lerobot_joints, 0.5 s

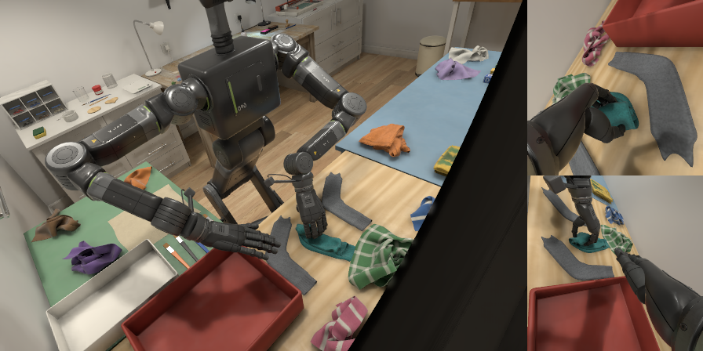R joints 40 90 -56 112 110 -41 -42, 371 -360 958, 4 4 -100, 64 77 5, 28, tips 56 104 74, 26 141 100, 4 153 102, -17 145 97, -40 123 85. L joints 57 9 -91 95 27 -69 62, 381 -112 828, -5 4 -100, -84 53 6, 35, tips 15 -22 124, 21 -72 125, 4 -72 125, -13 -72 122, -27 -74 109. Torso joints 357. Base. Camera 843 -561 1619, -63 44 -64, 68 72 -17
{"right_j1.pos": 39.8, "right_j2.pos": 89.8, "right_j3.pos": -56.2, "right_j4.pos": 112.1, "right_j5.pos": 109.5, "right_j6.pos": -40.6, "right_j7.pos": -42.1, "right_grip.pos": 29, "right_thumb_x.pos": 55.9, "right_thumb_y.pos": 103.9, "right_thumb_z.pos": 74.4, "right_index_x.pos": 26.1, "right_index_y.pos": 140.9, "right_index_z.pos": 100.3, "right_middle_x.pos": 4.5, "right_middle_y.pos": 153.2, "right_middle_z.pos": 102.0, "right_ring_x.pos": -17.4, "right_ring_y.pos": 144.5, "right_ring_z.pos": 97.2, "right_little_x.pos": -39.9, "right_little_y.pos": 123.1, "right_little_z.pos": 84.8, "left_j1.pos": 56.8, "left_j2.pos": 8.6, "left_j3.pos": -91.4, "left_j4.pos": 95.4, "left_j5.pos": 27.1, "left_j6.pos": -69.4, "left_j7.pos": 62.0, "left_grip.pos": 36, "left_thumb_x.pos": 14.6, "left_thumb_y.pos": -22.2, "left_thumb_z.pos": 124.4, "left_index_x.pos": 21.0, "left_index_y.pos": -71.8, "left_index_z.pos": 125.4, "left_middle_x.pos": 3.8, "left_middle_y.pos": -71.7, "left_middle_z.pos": 125.4, "left_ring_x.pos": -12.7, "left_ring_y.pos": -72.0, "left_ring_z.pos": 121.8, "left_little_x.pos": -27.3, "left_little_y.pos": -74.3, "left_little_z.pos": 109.2, "t1.pos": 356.9, "forward.pos": 0.0, "left.pos": 0.0, "turn_left.pos": 0.0}

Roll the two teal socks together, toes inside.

{"right_j1.pos": 39.8, "right_j2.pos": 89.8, "right_j3.pos": -56.2, "right_j4.pos": 112.1, "right_j5.pos": 109.5, "right_j6.pos": -40.6, "right_j7.pos": -42.0, "right_grip.pos": 30, "right_thumb_x.pos": 56.6, "right_thumb_y.pos": 103.5, "right_thumb_z.pos": 74.3, "right_index_x.pos": 26.5, "right_index_y.pos": 143.8, "right_index_z.pos": 96.0, "right_middle_x.pos": 4.4, "right_middle_y.pos": 153.3, "right_middle_z.pos": 101.9, "right_ring_x.pos": -17.4, "right_ring_y.pos": 144.5, "right_ring_z.pos": 97.2, "right_little_x.pos": -39.9, "right_little_y.pos": 123.1, "right_little_z.pos": 84.8, "left_j1.pos": 56.5, "left_j2.pos": 10.8, "left_j3.pos": -92.3, "left_j4.pos": 97.5, "left_j5.pos": 23.9, "left_j6.pos": -64.2, "left_j7.pos": 60.0, "left_grip.pos": 43, "left_thumb_x.pos": 14.5, "left_thumb_y.pos": -17.8, "left_thumb_z.pos": 124.4, "left_index_x.pos": 21.0, "left_index_y.pos": -76.2, "left_index_z.pos": 125.4, "left_middle_x.pos": 3.8, "left_middle_y.pos": -76.0, "left_middle_z.pos": 125.5, "left_ring_x.pos": -12.7, "left_ring_y.pos": -76.4, "left_ring_z.pos": 121.8, "left_little_x.pos": -27.3, "left_little_y.pos": -78.7, "left_little_z.pos": 109.2, "t1.pos": 356.9, "forward.pos": 0.2, "left.pos": -0.1, "turn_left.pos": 0.0}
